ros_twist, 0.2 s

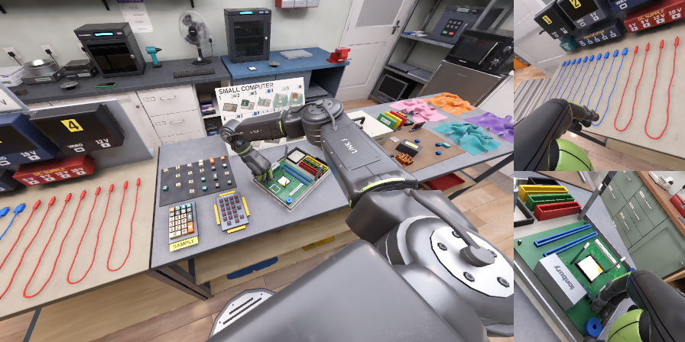R 479 -260 38, 0 1 -100, -82 -57 0, 28, tips 15 26 125, 23 68 125, 6 68 125, -10 40 66, -21 39 59. L 349 470 219, 0 0 -100, -82 -57 1, 96, tips 15 12 123, 21 -106 124, 4 -106 125, -13 -107 122, -28 -104 102. Base. Head -28 48. Camera 92 -35 571, 59 -32 -74, -47 -88 0

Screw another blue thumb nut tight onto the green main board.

right_twist: {linear: {x: 0.002, y: 0.001, z: -0.003}, angular: {x: 0.00, y: 0.00, z: 0.67}}
right_gripper: {position: 0.028}
right_thumb: {thumb_x: 0.000, thumb_y: 0.000, thumb_z: 0.000}
right_index: {index_x: 0.000, index_y: 0.000, index_z: 0.000}
right_middle: {middle_x: 0.000, middle_y: 0.000, middle_z: 0.000}
right_ring: {ring_x: 0.000, ring_y: 0.000, ring_z: 0.000}
right_little: {little_x: 0.000, little_y: 0.000, little_z: 0.000}
left_twist: {linear: {x: 0.000, y: 0.000, z: 0.000}, angular: {x: 0.00, y: 0.00, z: 0.00}}
left_gripper: {position: 0.096}
left_thumb: {thumb_x: 0.000, thumb_y: 0.000, thumb_z: 0.000}
left_index: {index_x: 0.000, index_y: 0.000, index_z: 0.000}
left_middle: {middle_x: 0.000, middle_y: 0.000, middle_z: 0.000}
left_ring: {ring_x: 0.000, ring_y: 0.000, ring_z: 0.000}
left_little: {little_x: 0.000, little_y: 0.000, little_z: 0.000}
cmd_vel: {linear: {x: 0.000, y: 0.000}, angular: {z: 0.00}}
head: {pan: 0.00, tilt: 0.00}
